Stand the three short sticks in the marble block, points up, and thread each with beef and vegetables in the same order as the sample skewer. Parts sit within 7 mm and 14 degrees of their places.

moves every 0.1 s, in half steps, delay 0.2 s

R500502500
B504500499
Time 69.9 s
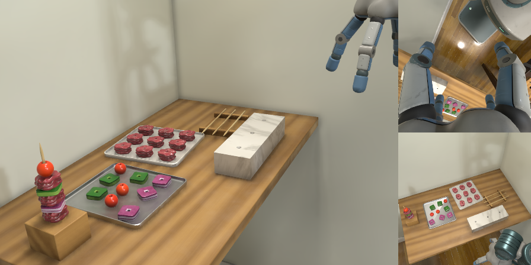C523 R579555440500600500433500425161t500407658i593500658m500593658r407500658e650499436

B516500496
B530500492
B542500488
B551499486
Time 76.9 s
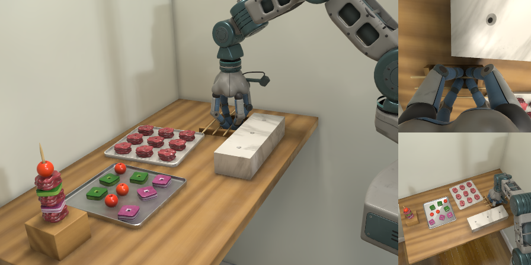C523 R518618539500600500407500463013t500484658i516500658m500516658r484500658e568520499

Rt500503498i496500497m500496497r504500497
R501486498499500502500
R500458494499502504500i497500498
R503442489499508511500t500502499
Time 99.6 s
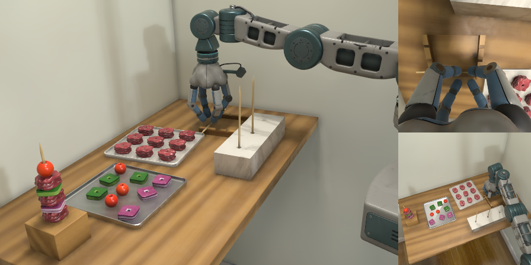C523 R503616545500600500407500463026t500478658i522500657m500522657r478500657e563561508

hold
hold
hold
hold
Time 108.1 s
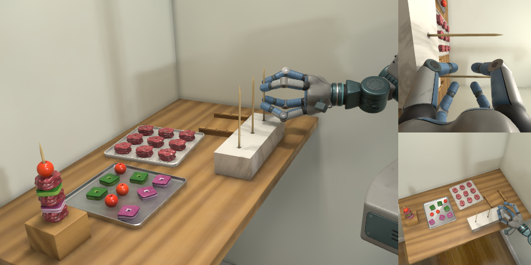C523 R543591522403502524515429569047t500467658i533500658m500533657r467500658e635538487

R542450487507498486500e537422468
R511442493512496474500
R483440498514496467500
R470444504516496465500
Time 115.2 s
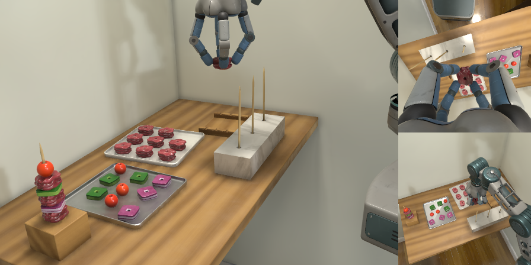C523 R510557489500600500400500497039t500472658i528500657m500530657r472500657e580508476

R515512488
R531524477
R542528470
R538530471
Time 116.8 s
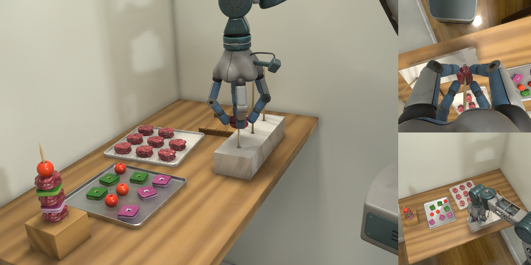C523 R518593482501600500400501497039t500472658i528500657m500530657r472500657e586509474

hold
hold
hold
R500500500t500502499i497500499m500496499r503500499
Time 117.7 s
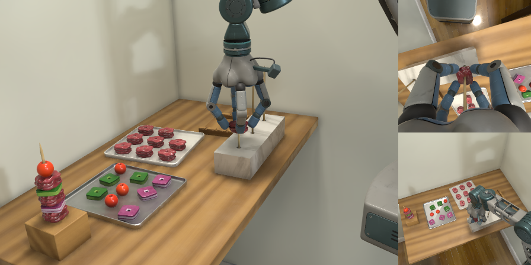C523 R518590482500600500400500497044t500469658i530500657m500532658r470500658e588508474

R486402508500498500500t500499500m500499500
R474406513500494500500m500499500
R461418518499494498500
R456434522499494498500
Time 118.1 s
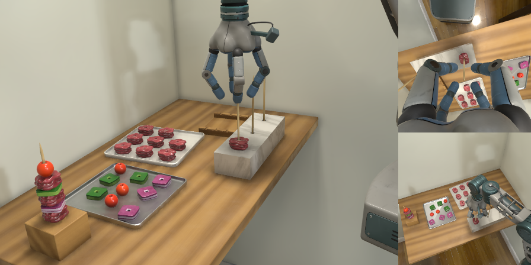C523 R515570484499600500400499495048t500467658i533500657m500533658r468500658e587505474

R469464514
R487488505
R498500501
hold
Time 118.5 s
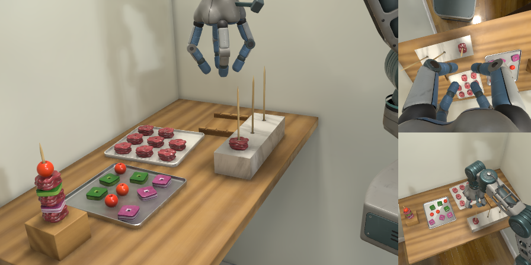C523 R509561486500600500400500493047t500467658i533500657m500533658r467500658e580506475

hold
hold
B504500500
B516500500
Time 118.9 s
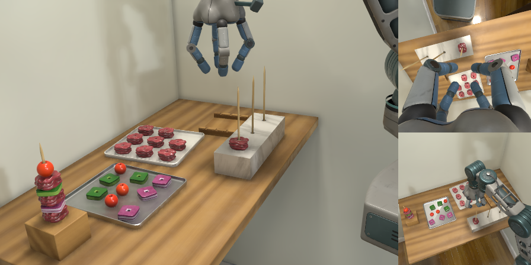C523 R509561487500600500400500493047t500467658i533500657m500533658r467500658e579506475

B532500500
B544500499
B549500499
R500502500500500500500 B546500499
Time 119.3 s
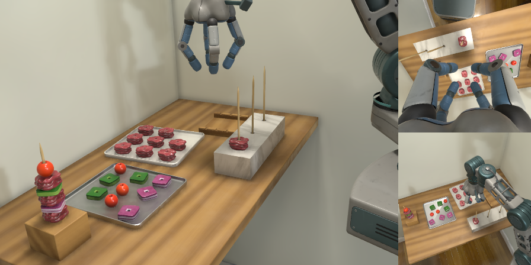C523 R500561496500600500400500493047t500467658i533500657m500533658r467500658e571506484

B538500499
B525500500
hold
hold
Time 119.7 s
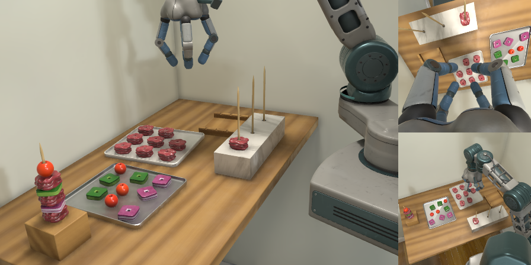C523 R489561508500600500400500493047t500467658i533500657m500533658r467500658e559506496

R498522501 B500500500
R489552507500498500500
R484578508
R483588507500498500500
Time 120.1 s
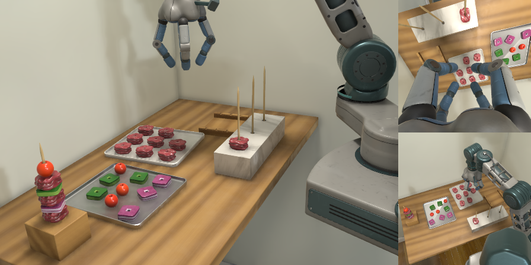C523 R488564509500600500400500493047t500467658i533500657m500533658r467500658e559507496

R482596509501498502500
R480600511501496502500
R480598509
R480598509
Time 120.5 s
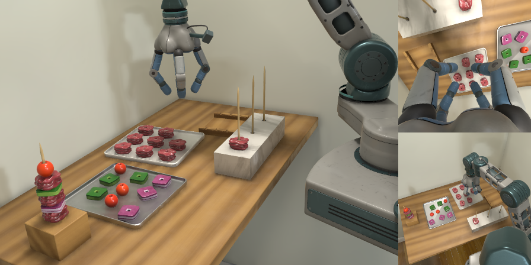C523 R484585511500600500400500491047t500467658i533500657m500533658r467500658e554511498

R484596508501498502500
R489586507
R495554503501498502500
hold
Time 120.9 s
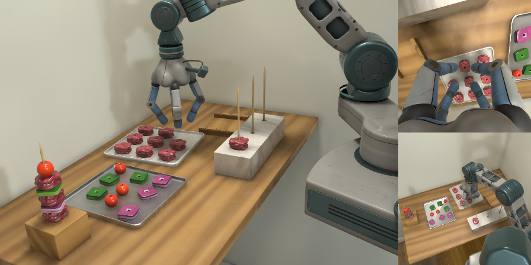C523 R480605512500600500401500489047t500467658i533500657m500533658r467500658e547517500

R500502500
hold
hold
R499518502500506500500
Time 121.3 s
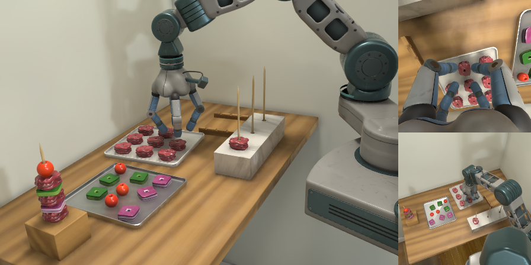C523 R480607513500600500401500488047t500467658i533500657m500533658r467500658e547517500

R497534503500512500500
R497542503500510500500
R501540502500506500500e493520504
R500534500
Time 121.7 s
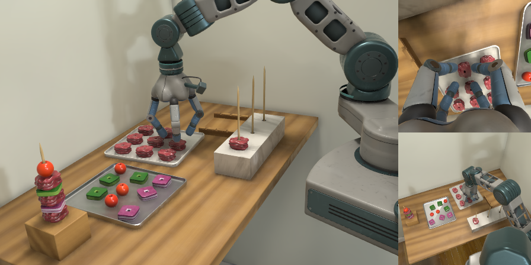C523 R479613513500600500400500494047t500467658i533500657m500533658r467500658e544519500

R500528500
hold
R500506500
hold
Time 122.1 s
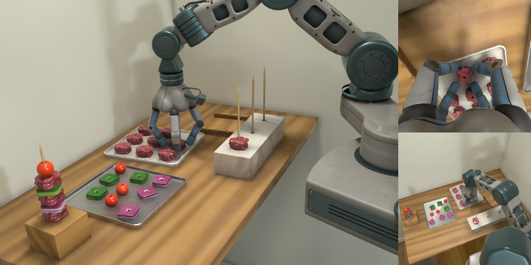C523 R479618513500600500400500495047t500467658i533500657m500533658r467500658e543522501

hold
Rt500506500i495500500m500495500r506500500
hold
Rt500506500i495500500m500494500r506500500
Rt500501499i498500500m500500499r506500499
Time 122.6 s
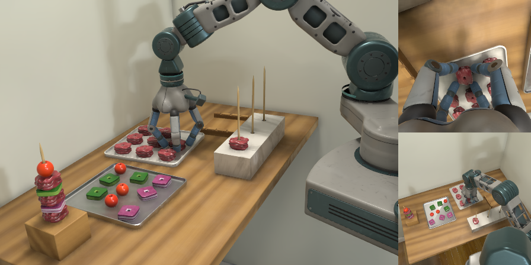C523 R479618513500600500400500495042t500470658i530500657m500531658r471500658e543522501

Rt500504498i497500498m500495498r504500498
Rt500506497i493500497m500491497r507500497
R506480500t500506498r506500497
R514442498500502500500
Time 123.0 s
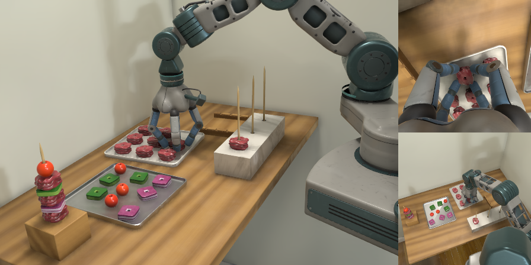C523 R479618513500600500400500495040t500471657i529500657m500530658r473500658e543522501

R529414499500504500500
R545408497500506500500m500493497
R557410495499508498500
R561410494499508498500
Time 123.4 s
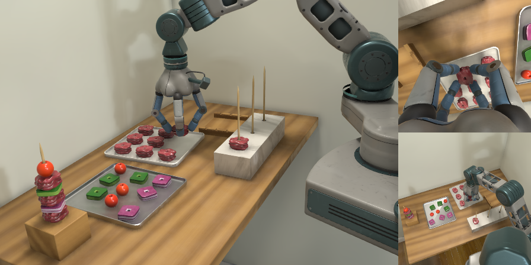C523 R483605513499600501400499497039t500472657i529500657m500529658r473500657e549517500

R559412497499508498500
R561416496499508498500
R563420496499508498500
R563422494499508498500
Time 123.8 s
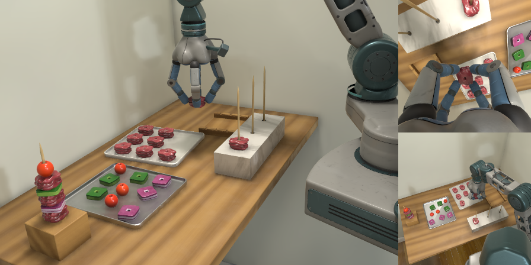C523 R498583512499600501400499504039t500472657i529500657m500529657r473500657e568506497

R565424495499506498500
R565428495499506498500
R569432494498508499500
R571438494498508499500
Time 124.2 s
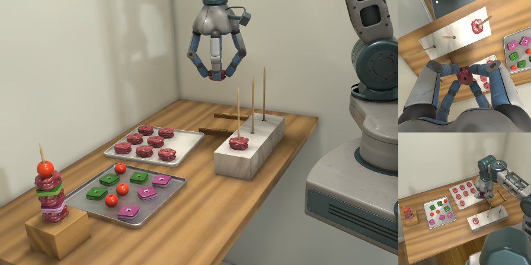C523 R509569511499600501400499508039t500472657i529500657m500529657r473500657e579501496

R555454498
R527478499499502498500
hold
R500504500
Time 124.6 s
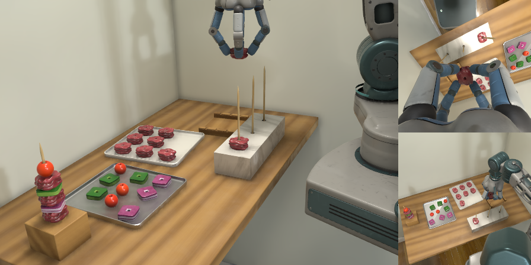C523 R522557510499600500401499513039t500472657i529500657m500529657r473500657e592499494

hold
hold
hold
R511512487
R522520474
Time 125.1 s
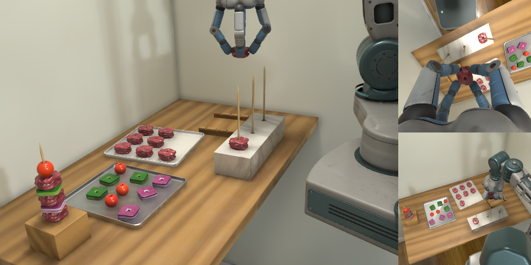C523 R522557510500600500401500513039t500472657i529500657m500529657r473500657e592499494

R531524467
R529526468
R522530474
R516530481
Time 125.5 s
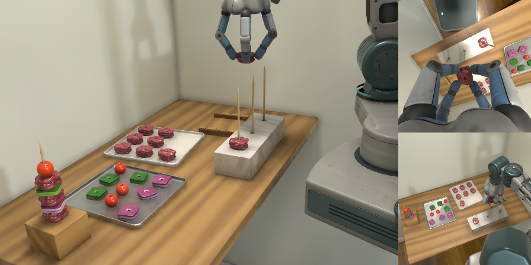C523 R526560506500600500401500513039t500472657i529500657m500529657r473500657e597498492

R508530490
R503530497
R500540500
R499552502
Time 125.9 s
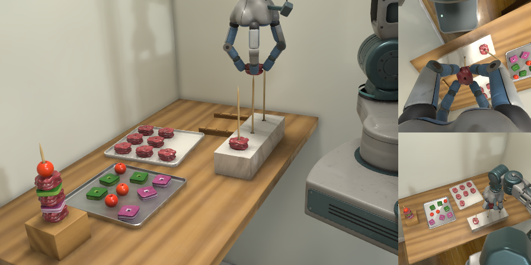C523 R530566502500600500401500513039t500472657i529500657m500529657r473500657e601498491

R496568501
R498578501
R499580502
R499578502
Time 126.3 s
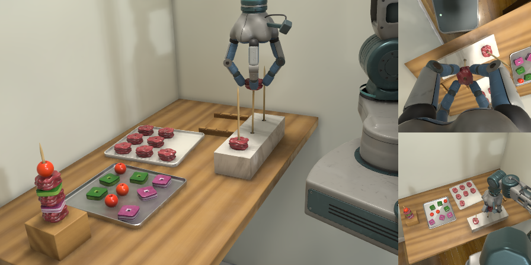C523 R529577502500600500401500513039t500472657i529500657m500529657r473500657e599498491

R498564501
R498546501e487510499
R500524500
hold
